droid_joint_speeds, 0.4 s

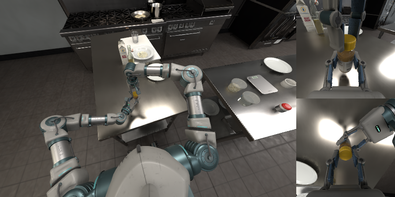R joints 111 22 -104 88 -71 84 -127, 513 -63 146, -2 1 -100, -17 99 1, 38. L joints 91 27 -117 119 -18 -52 -70, 513 -64 86, 74 -64 -21, -66 -75 0, 42. Torso joints 362. Base. Head -18 58. Camera 77 -22 751, 50 -17 -85, -31 -95 0

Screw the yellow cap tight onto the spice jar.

[0.02, -0.02, -0.05, -0.01, 0.03, -0.02, 0.60, 0.72, 0.00, 0.00, 0.00, 0.00, 0.00, 0.00, 0.00, 0.69, 0.000, 0.000, 0.000, 0.000, 0.00, 0.00]
